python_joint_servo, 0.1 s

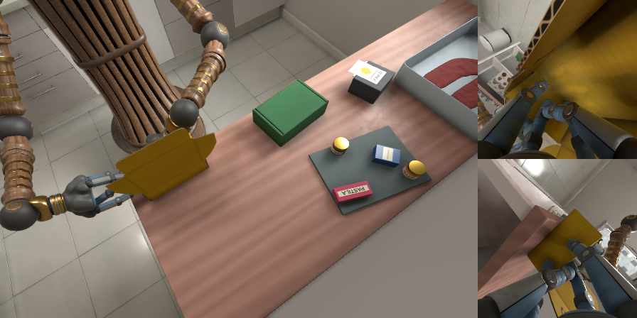R joints 47 40 -50 79 93 -92 -75, 731 -183 835, 2 89 -45, 0 45 89, 0, tips 0 29 159, 33 5 189, -1 42 191, -32 6 189. L joints 23 53 -66 81 81 -79 -42, 719 -99 813, -10 -63 -77, -8 77 -63, 0, tips 0 -23 161, 32 -6 189, -1 -26 187, -32 -4 190. Torso joints 240. Base. Camera 1218 7 1575, -42 19 -89, 54 84 -8
right.servo_j([0.817, 0.699, -0.872, 1.380, 1.631, -1.604, -1.301])
right.gripper.move(0.000)
right.move_thumb(0.000, 0.029, 0.159)
right.move_index(0.033, 0.005, 0.189)
right.move_middle(-0.001, 0.042, 0.191)
right.move_ring(-0.032, 0.006, 0.189)
left.servo_j([0.400, 0.931, -1.156, 1.419, 1.407, -1.372, -0.727])
left.gripper.move(0.000)
left.move_thumb(0.000, -0.023, 0.161)
left.move_index(0.032, -0.006, 0.189)
left.move_middle(-0.001, -0.026, 0.187)
left.move_ring(-0.032, -0.004, 0.190)
torso.move(0.240)
base.move(0.000, 0.000, 0.000)

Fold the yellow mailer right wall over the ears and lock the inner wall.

right.servo_j([0.808, 0.692, -0.885, 1.381, 1.608, -1.592, -1.297])
right.move_thumb(0.000, 0.031, 0.158)
right.move_index(0.039, 0.010, 0.190)
right.move_middle(-0.001, 0.034, 0.190)
right.move_ring(-0.033, 0.006, 0.189)
left.servo_j([0.395, 0.932, -1.158, 1.416, 1.406, -1.373, -0.725])
left.move_thumb(0.000, -0.025, 0.158)
left.move_index(0.032, -0.005, 0.189)
left.move_middle(-0.002, -0.035, 0.190)
